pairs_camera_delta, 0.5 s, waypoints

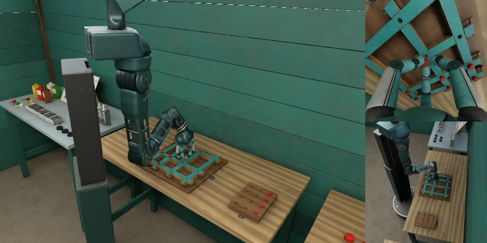R 6 183 1405, -3 91 42, -98 -11 18, 10, tips 0 -13 151, 11 7 152, -11 7 152. Base. Camera 836, 2 -90 -43

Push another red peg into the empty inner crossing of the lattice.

position x=-1 y=+10 z=+6 rotation rx=-0.1 ry=+0.4 rz=-0.2 grip=-10 thumb thumb_x=+0 thumb_y=+11 thumb_z=-6 index index_x=-15 index_y=-8 index_z=-9 middle middle_x=+15 middle_y=-8 middle_z=-9 | base forward=+0 left=+0 turn_left=+0.0
